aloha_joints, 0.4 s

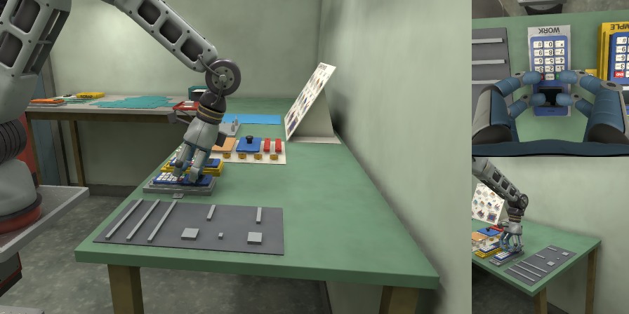R joints -7 27 104 2 70 -83, 763 64 851, -36 -2 -93, 1 100 -3, 23, tips 19 -20 130, 18 20 130, -18 16 125, -18 -15 126. Torso joints 263. Base. Camera 964 -663 1141, -11 95 -31, 99 11 0
[-0.128, 0.479, 1.810, 0.028, 1.220, -1.440, 0.19, 0.019, -0.020, 0.130, 0.018, 0.020, 0.130, -0.018, 0.016, 0.125, -0.018, -0.015, 0.126, 0.263, 0.000, 0.000, 0.000]

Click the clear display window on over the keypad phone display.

[-0.127, 0.484, 1.793, 0.025, 1.253, -1.439, 0.19, 0.019, -0.020, 0.130, 0.018, 0.020, 0.130, -0.018, 0.026, 0.136, -0.018, -0.027, 0.134, 0.262, 0.000, 0.000, 0.000]
